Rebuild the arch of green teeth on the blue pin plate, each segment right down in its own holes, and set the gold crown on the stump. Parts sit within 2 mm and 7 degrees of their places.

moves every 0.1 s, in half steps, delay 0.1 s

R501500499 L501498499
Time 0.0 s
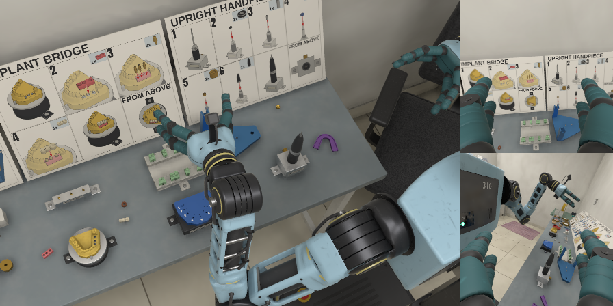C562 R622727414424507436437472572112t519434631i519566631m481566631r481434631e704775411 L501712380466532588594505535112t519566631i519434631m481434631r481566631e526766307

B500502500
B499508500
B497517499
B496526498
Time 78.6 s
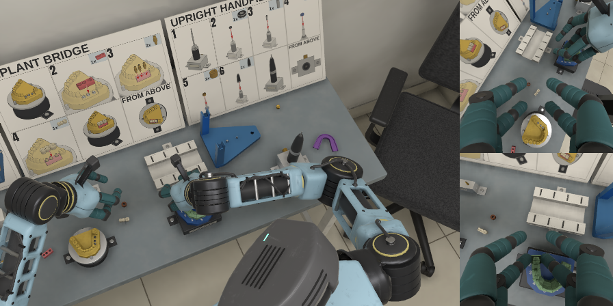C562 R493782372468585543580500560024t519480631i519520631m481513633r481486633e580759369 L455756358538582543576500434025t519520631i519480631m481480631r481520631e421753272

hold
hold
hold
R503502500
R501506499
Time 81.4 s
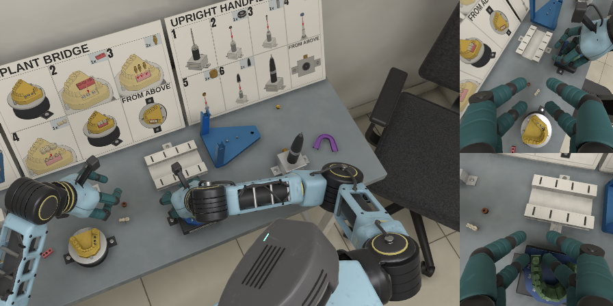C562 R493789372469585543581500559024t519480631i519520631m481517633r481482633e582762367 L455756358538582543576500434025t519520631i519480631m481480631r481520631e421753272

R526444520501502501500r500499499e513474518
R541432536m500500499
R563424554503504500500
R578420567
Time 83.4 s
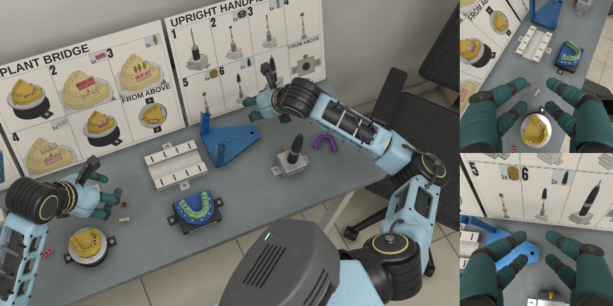C562 R542773431471583548586500551024t519480631i519520631m481520631r481480631e622746367 L456756358538582543576500434025t519520631i519480631m481480631r481520631e421753271

R564546596504504502500
R558542590504504502500
R548534573
R536526554503504500500
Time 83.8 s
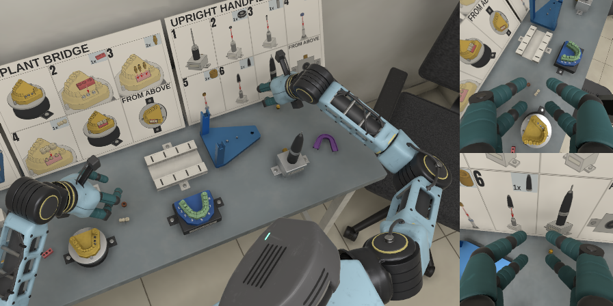C562 R550779444472582549587500550024t519480631i519520631m481520631r481480631e622747367 L456756358538582543576500434025t519520631i519480631m481480631r481520631e421753271

hold
R509508513
hold
hold
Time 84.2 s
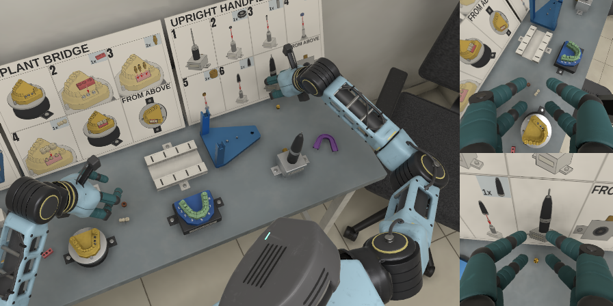C562 R555783451472582550587500548024t519480631i519520631m481520631r481480631e621748367 L456756358538582543576500434025t519520631i519480631m481480631r481520631e421753271

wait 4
R499498499
hold
hold
hold
R499504496504492504500t500505500i500495500m500495500r500505500
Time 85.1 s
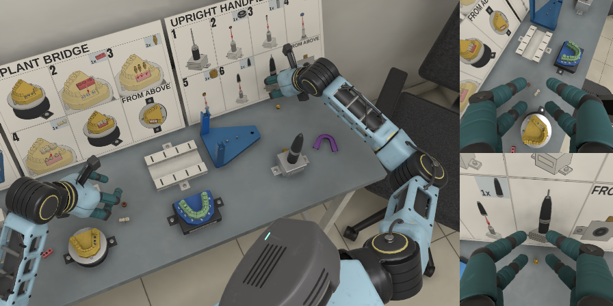C562 R554783452472582550588500548024t519480631i519520631m481520631r481480631e620748367 L456756358538582543576500434025t519520631i519480631m481480631r481520631e421753271

R497510494508484509500
R499520493514472512500t500505500i500495500m500495500r500505500
R496526493518464516500t500505500i500495500m500495500r500505500
R498530491519458518500t500505500i500495500m500495500r500505500
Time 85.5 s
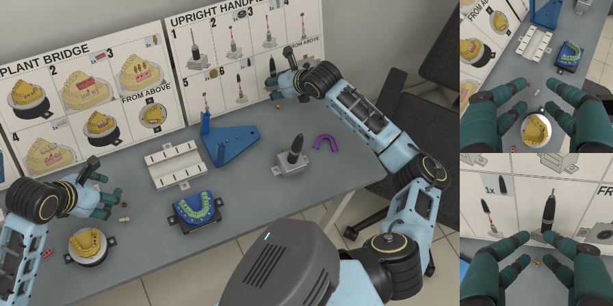C562 R554784451467579551584501554015t519485631i519516631m481516631r481485631e623748366 L455756358538582543575500434025t519520631i519480631m481480631r481520631e421753271

R496532493520456519500t500505500i500495500m500495500r500505500
R498532491520456519500t500505500i500495500m500495500r500505500
R499532493520458519500t500505500i500495500m500495500r500505500
R497532494518464516500t500505500i500495500m500495500r500505500e505516487
